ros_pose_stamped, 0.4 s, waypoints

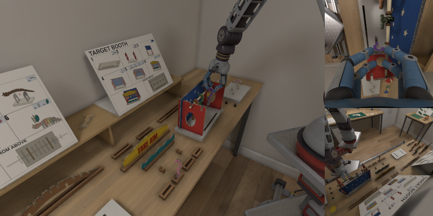R 343 -498 970, 11 -10 -99, 66 -73 15, 21, tips 18 -18 147, 18 19 146, -18 15 145, -18 -13 145. Base. Camera 783 239 1387, -20 -81 -55, -97 25 -2
pose: {position: {x: 0.3431, y: -0.4977, z: 0.9704}, orientation: {x: 0.930, y: 0.358, z: 0.032, w: 0.069}}
gripper: {position: 0.0208}
thumb: {thumb_x: 0.0183, thumb_y: -0.0178, thumb_z: 0.1466}
index: {index_x: 0.0184, index_y: 0.0190, index_z: 0.1462}
middle: {middle_x: -0.0184, middle_y: 0.0145, middle_z: 0.1447}
ring: {ring_x: -0.0184, ring_y: -0.0130, ring_z: 0.1448}
base: {forward: 0.0000, left: 0.0000, turn_left: 0.000}

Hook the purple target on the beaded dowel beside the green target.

pose: {position: {x: 0.3595, y: -0.5143, z: 0.9664}, orientation: {x: 0.930, y: 0.359, z: 0.031, w: 0.068}}
gripper: {position: 0.0063}
thumb: {thumb_x: 0.0183, thumb_y: -0.0148, thumb_z: 0.1456}
index: {index_x: 0.0184, index_y: 0.0163, index_z: 0.1455}
middle: {middle_x: -0.0184, middle_y: 0.0165, middle_z: 0.1459}
ring: {ring_x: -0.0184, ring_y: -0.0150, ring_z: 0.1459}
base: {forward: -0.0003, left: -0.0003, turn_left: 0.001}
